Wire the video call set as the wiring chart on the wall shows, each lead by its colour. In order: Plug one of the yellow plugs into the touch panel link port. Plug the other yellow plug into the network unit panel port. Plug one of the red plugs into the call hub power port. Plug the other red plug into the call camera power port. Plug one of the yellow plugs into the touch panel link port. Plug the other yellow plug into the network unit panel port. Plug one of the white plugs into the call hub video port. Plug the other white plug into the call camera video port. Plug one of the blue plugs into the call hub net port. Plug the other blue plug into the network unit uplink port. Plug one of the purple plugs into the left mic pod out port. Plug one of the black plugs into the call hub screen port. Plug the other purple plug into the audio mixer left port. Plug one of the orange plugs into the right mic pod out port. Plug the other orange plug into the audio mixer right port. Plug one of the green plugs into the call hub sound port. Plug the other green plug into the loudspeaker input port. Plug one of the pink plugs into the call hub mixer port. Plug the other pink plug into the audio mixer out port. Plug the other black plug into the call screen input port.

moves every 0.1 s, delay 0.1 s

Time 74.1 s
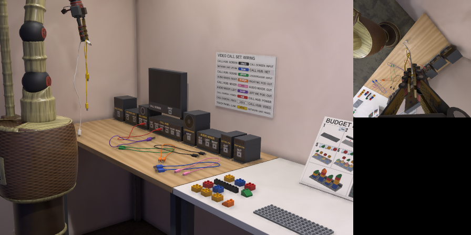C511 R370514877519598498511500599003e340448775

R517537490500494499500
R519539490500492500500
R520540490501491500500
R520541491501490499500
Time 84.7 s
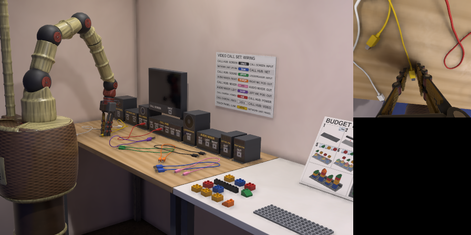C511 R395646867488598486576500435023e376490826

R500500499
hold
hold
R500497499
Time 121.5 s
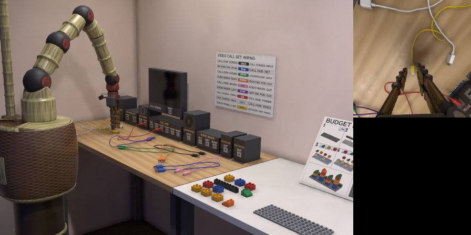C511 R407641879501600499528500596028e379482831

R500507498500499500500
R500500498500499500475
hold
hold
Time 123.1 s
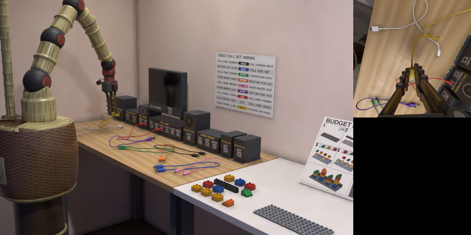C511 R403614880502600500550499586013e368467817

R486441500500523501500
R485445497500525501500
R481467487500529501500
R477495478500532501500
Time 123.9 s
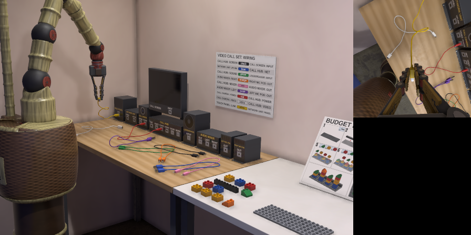C511 R387597869500600498597500523013e356455800

R488544471500518513500
R493545473500513520500
R499546476501509527500
R501546479503506531500
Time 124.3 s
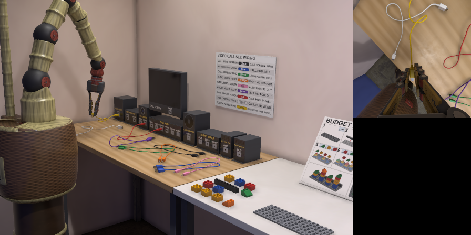C511 R381617856482598499598518496013e366461807

R503542484505504533500
R503536489506502534500
R503528494505501532500
R502523496505500528500
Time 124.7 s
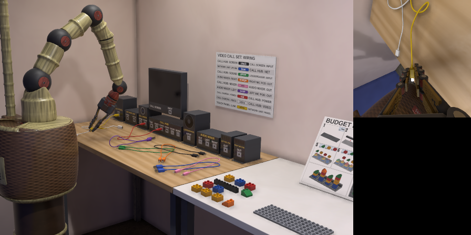C511 R382636850438578505578562491013e397485818

R501518498504500519500
R500514498502500511500
R500507499501500504500
R499501499501500501500
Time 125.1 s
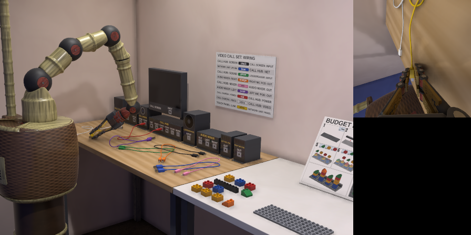C511 R383644850417555508555584494013e414507821

hold
hold
R500498499500500500510
R502496499500500500509
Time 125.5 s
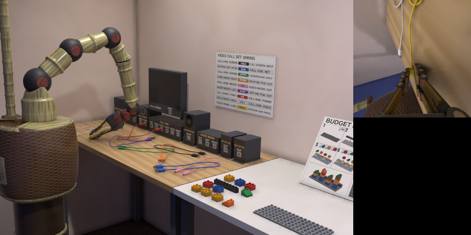C511 R383645850416554508554584494013e414509821

R508492498
R514489497500500498511
R512487498499500490500
R505485499498500481504
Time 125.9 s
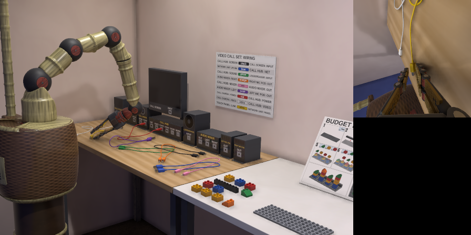C511 R386643849417555508555583494023e414507820

R497483500496500473500
R493484501495500467507
R492484502495500464500
R492485503495500465503
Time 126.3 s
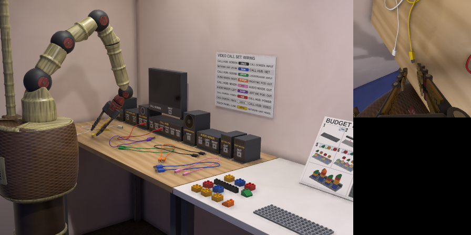C511 R386637849443582505582557490030e396484816

R494488503496500471500
R495491502497500477500
R495493501498500480500
R489500502499499485500
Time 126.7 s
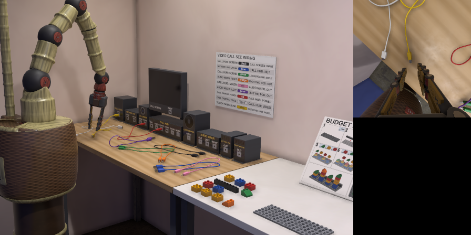C511 R383632850485599500598515488033e372468814

R485508503499499492500
R489508501499500497500
R496502499
hold
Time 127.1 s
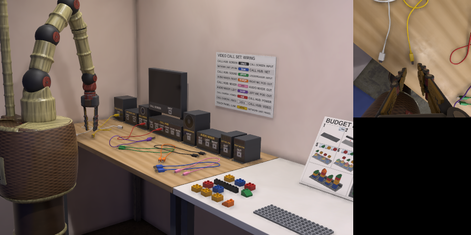C511 R379635851500600498599500489033e364468818

hold
hold
hold
R501502509500497500497
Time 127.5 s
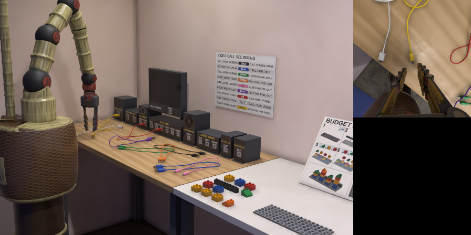C511 R379635851500600499599500489033e364468818

R503505518500493499493
R503508521500492499500
R502510518500493500500
R502512510500495500500
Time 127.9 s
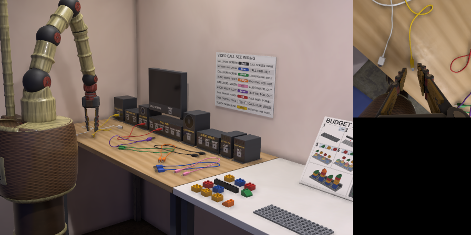C511 R379637858501600498600499497029e364471822

R501513503
R500512499
R500510499501500500474
R500505499
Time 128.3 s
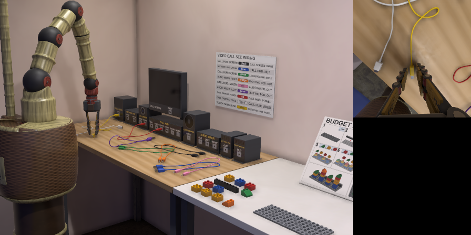C511 R380644861501600498600499501026e366477829

hold
R500498498500500500500
hold
hold
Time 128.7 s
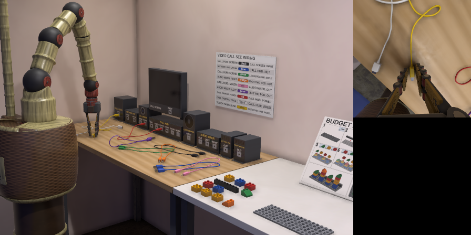C511 R380645861500600498600500501019e366477829

hold
hold
hold
hold
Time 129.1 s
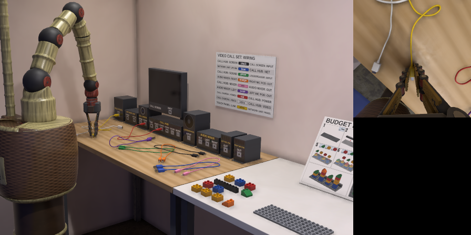C511 R380645861500600498600500501013e366477829

hold
hold
hold
hold
hold
hold
hold
R500498499
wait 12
R499497498500500498500
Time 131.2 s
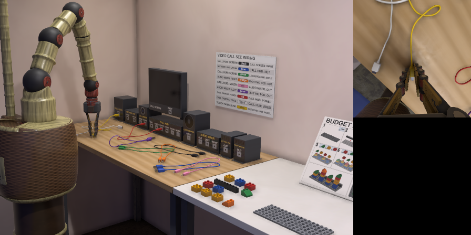C511 R380645861500600498600500501013e366477829

R498494498500500493500
R497492498500500489500
R497492498500500489500
R498495496
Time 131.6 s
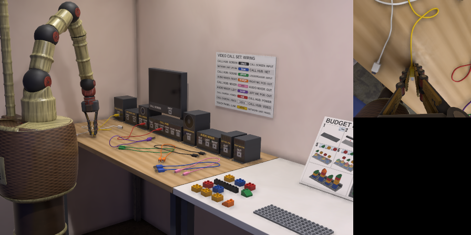C511 R380643861508600498600492502013e362477826

hold
hold
hold
R496507492
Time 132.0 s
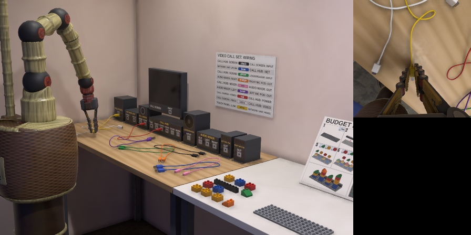C511 R380641862513599498599487501013e353486807

hold
hold
hold
hold
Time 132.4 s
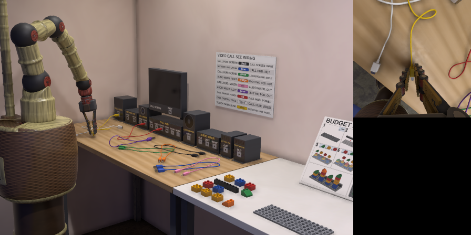C511 R379643861514599498599486501013e349495797

hold
hold
R500498497
hold
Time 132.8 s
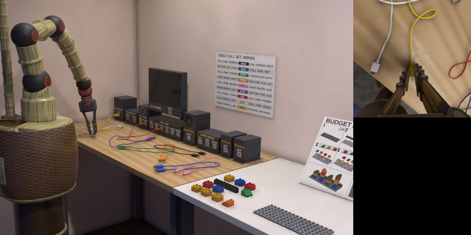C511 R379643860514599498599486501013e349495796

hold
hold
R501502499500500508500
R502504499501500514500
R503503499501500511500
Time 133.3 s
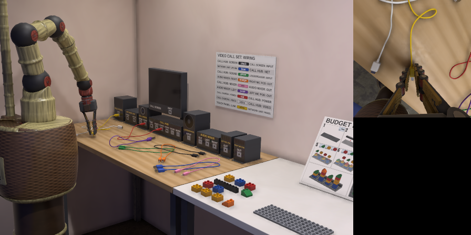C511 R379643860510599498599490501013e351495797

R502499498500500504515
R499498498e502499504
Re501498504
hold
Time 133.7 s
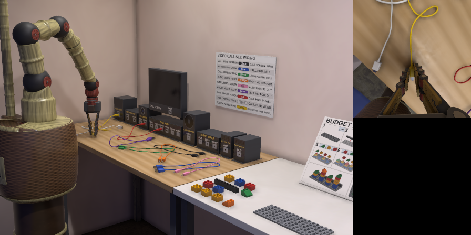C511 R380644860500600498600500501013e354495799

hold
R501499499
hold
hold
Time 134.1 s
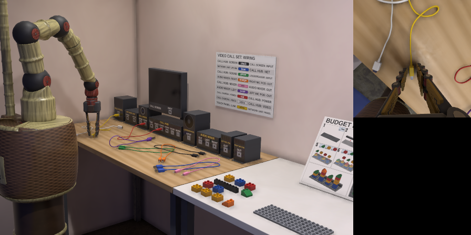C511 R380645860500600498600500501028e354495800

hold
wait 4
R500483499501499500500
R500470499501496500500
R500474499500486500500
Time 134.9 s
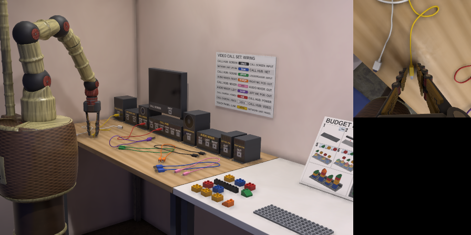C511 R380642860500600498600500502028e354494798

R500488498499474500500
R500496500499468500500
R500498500500467500500
R500498499500466500500
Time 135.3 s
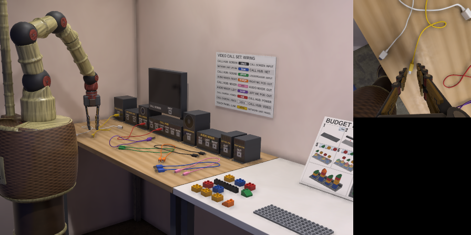C511 R380636860501600498594500535028e353490796

R500498498500466499500
R499498498500466499500
R499499499500467500500e500502501
R500498499500467500500
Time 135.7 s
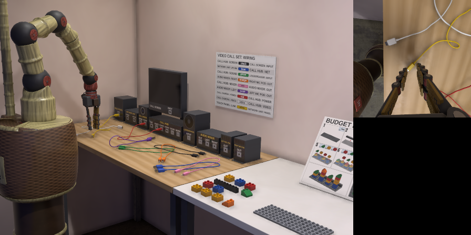C511 R380636860502600499564500577028e352489796

R500498499500466500500
R500498499500466500500
R500499498499467500500
R500499498500467500500e500502501
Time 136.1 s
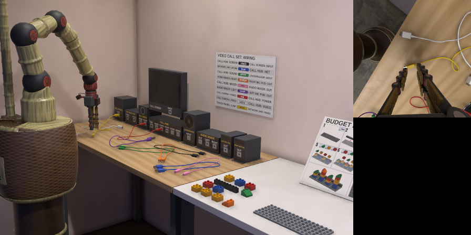C511 R380636861502600500518500598028e352489795

R500499499500466500500
R500498498500466499500
R500498499500466499500
R500499499500467500500
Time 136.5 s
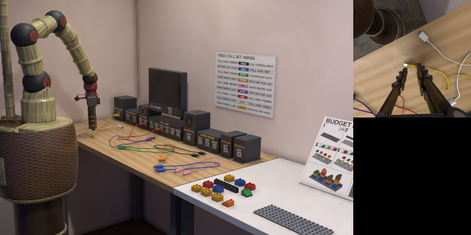C511 R380636861502600501468500595028e352489795

R500499499500467500500
R500498499500466500500
R500498498500466499500
R500498498500467499500
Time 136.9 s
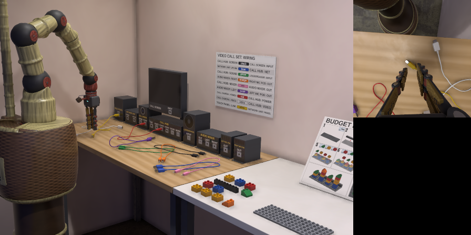C511 R380636861501600501425500567028e353488795

R500498499500467500500
R500499499500469500500
R500499499500472500500
R500499498500478500500
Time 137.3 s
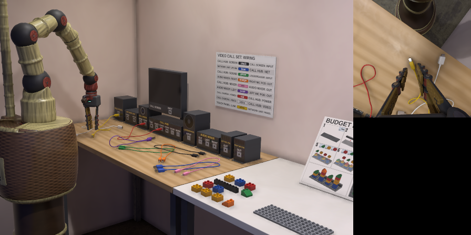C511 R380636861501600502403500523028e353488795

R500498498500486500500
R500498498500493500500
R500498499
hold
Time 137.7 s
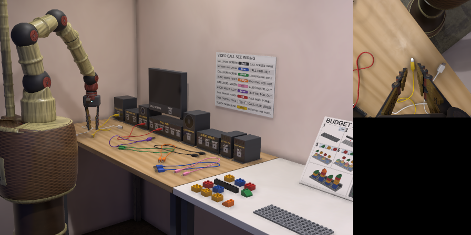C511 R380636860500600502400500499028e353488795

hold
R498510498500499499497
R497521498500498499500
R498523498
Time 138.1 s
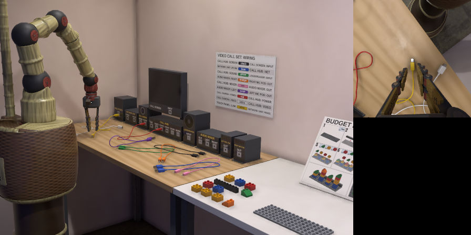C511 R379639860500600502400500498028e353489796

R500516499500499500500
R500507499500500500474
R500501498
R500498498501500500500
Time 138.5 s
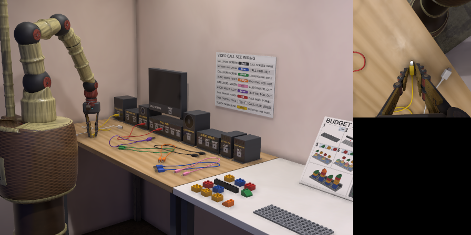C511 R379645860500600501400500497018e355493801

hold
hold
hold
hold
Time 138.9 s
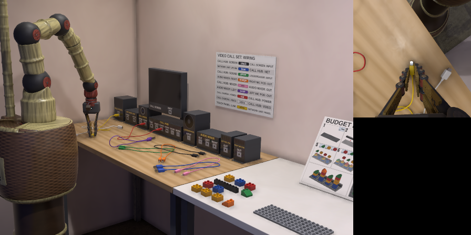C511 R379645860500600502400500497013e355493801

R499498498500500499500
R498494498500500492500
R496490497500500484500
R494487498500500479500
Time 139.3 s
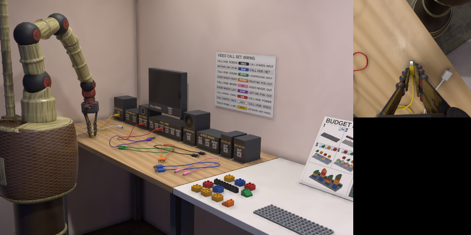C511 R379644860508600501400508497013e353492800

R494487497500500477500
R495488498501500475500
R495491498501500471500e475513506
R495495498501500469500
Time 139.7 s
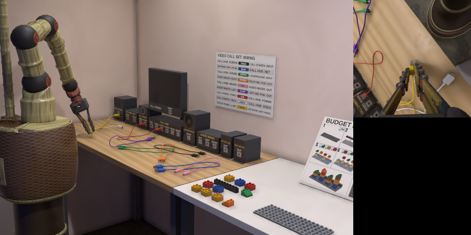C511 R377640859543590502410543497013e342494793

R495503500501500469500
R496508499501500471500
R497507499501499473500
R497507498501499476500
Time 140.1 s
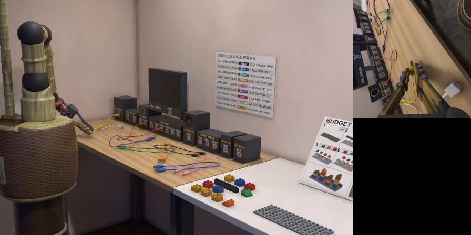C511 R375641859578563503437578498013e332506803

R498508497501500483500
R499509497500500490500
R500506498500499496500
Re492496528
